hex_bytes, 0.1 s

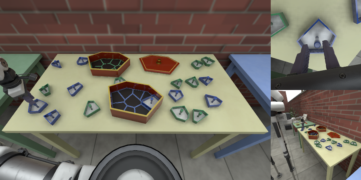R -537 514 367, 0 100 0, 58 0 -81, 28. Base. Head 0 50. Camera 582, 0 76 65, 100 0 0

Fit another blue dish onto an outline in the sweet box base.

7EE801860800800800BF7800800800800800
